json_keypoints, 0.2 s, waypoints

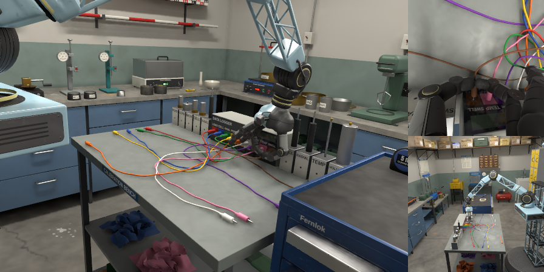R 756 -224 892, -5 21 -98, 10 97 21, 0, tips 0 -14 158, 30 110 168, 0 8 160, -30 110 168. Base. Camera -106 -686 1242, 74 61 -29, 65 -76 6
{"arm": {"points": [762.0, -249.3, 1008.8, 754.7, -233.3, 889.6, 756.7, -213.9, 893.8], "thumb": [0.0, -14.2, 157.8], "index": [30.3, 110.2, 167.9], "middle": [0.0, 7.7, 160.2], "ring": [-30.3, 109.9, 168.5]}, "base": [0.0, 0.0, 0.000]}

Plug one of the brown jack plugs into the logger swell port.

{"arm": {"points": [749.7, -245.8, 1011.9, 757.4, -232.3, 892.4, 758.7, -212.5, 896.5], "thumb": [0.0, -11.6, 156.2], "index": [30.3, 109.9, 168.3], "middle": [0.0, 4.6, 158.3], "ring": [-30.3, 108.0, 169.5]}, "base": [0.2, 0.0, 0.000]}
